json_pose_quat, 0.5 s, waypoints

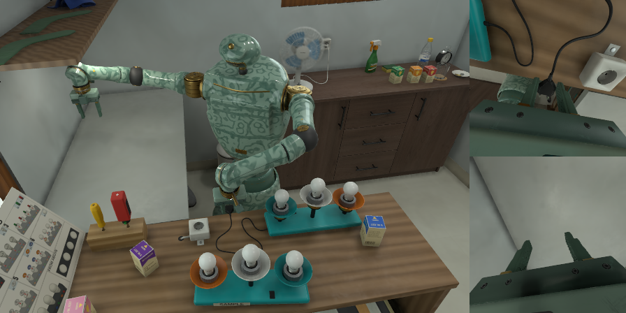R 367 -657 222, 0 -1 -100, -49 87 0, 66. L 576 109 72, -17 -11 -98, 51 -86 1, 34. Base. Camera 1321 448 949, -73 -30 -61, -36 93 -3
{"right": {"position": [0.367, -0.657, 0.222], "rotation": [0.003, 0.254, -0.967, 0.002], "gripper": 0.066}, "left": {"position": [0.576, 0.109, 0.072], "rotation": [0.033, 0.960, 0.260, -0.098], "gripper": 0.034}, "base": [0.000, 0.000, 0.000]}

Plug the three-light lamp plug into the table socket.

{"left": {"position": [0.604, 0.075, 0.093], "rotation": [-0.047, 0.946, 0.262, 0.184], "gripper": 0.000}}
